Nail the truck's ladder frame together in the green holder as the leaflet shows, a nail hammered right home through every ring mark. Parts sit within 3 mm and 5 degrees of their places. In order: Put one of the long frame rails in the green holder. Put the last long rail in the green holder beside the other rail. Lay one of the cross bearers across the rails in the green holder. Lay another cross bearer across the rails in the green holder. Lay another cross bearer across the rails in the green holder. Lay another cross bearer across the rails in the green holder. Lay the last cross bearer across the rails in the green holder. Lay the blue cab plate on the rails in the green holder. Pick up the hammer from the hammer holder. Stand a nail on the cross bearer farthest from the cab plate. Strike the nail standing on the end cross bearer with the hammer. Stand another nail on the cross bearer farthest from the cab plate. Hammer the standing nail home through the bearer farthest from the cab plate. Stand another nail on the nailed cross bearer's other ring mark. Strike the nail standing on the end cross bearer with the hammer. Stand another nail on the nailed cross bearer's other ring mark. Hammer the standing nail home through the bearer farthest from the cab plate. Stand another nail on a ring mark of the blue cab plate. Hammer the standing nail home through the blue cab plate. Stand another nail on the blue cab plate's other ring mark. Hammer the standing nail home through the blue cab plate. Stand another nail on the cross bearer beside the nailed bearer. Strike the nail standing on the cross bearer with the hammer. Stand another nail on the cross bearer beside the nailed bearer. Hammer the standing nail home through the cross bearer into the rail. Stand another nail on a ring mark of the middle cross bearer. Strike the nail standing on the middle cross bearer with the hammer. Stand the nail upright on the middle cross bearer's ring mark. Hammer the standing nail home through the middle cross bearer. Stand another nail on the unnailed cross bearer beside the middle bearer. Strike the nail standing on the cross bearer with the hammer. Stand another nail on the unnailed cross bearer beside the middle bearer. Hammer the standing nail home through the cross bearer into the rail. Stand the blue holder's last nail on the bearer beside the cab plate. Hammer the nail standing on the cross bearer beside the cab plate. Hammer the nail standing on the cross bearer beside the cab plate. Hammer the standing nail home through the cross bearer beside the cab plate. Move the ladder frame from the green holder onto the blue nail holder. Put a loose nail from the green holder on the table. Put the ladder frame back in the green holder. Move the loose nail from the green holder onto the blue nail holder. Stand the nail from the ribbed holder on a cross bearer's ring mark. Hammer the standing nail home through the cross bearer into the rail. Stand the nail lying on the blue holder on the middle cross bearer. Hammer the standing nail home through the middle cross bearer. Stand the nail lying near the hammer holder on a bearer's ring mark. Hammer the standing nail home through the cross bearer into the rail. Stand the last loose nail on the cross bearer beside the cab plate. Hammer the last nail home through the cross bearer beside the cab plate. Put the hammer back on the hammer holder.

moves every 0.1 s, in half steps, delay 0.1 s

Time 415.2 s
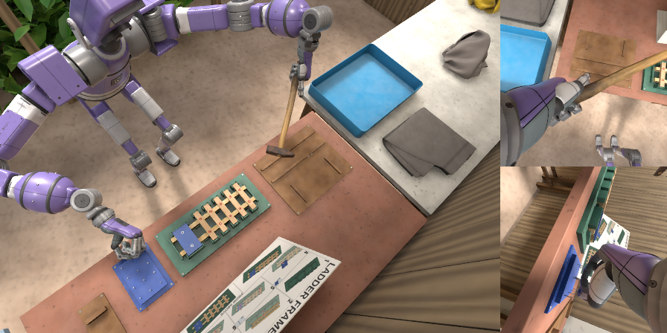C565 R427730278512541409599500513000t518540606i520551607m506544569r490541561e326694331 L541688418429569490430432522000t564403578i522461564m505459552r488460546e504667471

R497524512t500492501i499509501m500500504
R500522504t500493501i498509501m500500503
Rt500498500i499505500r500500501
Rr500500501
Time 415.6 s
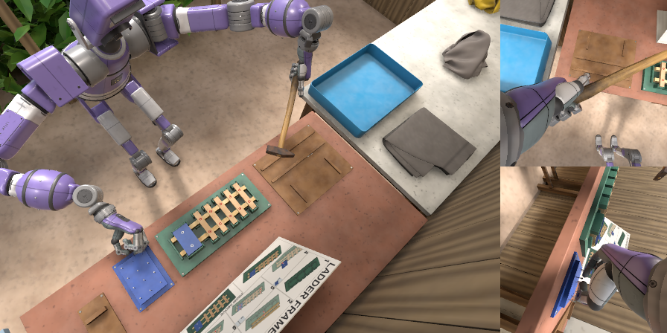C565 R427733279512541409599500512004t518533607i518561608m506544574r490540565e326695332 L541688418429569490430432522000t564403578i522461564m505459552r488460546e504667471

R500500500
hold
Ri500499500
R501504492
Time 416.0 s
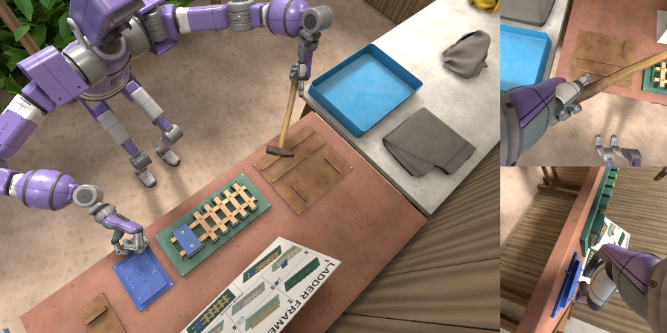C565 R427733279512541409599500513004t518534606i518561608m506544574r490540566e326695332 L541688418429569490430432522000t564403578i522461564m505459552r488460546e504667471

R502508482
R503512476
R503512476
R502508484
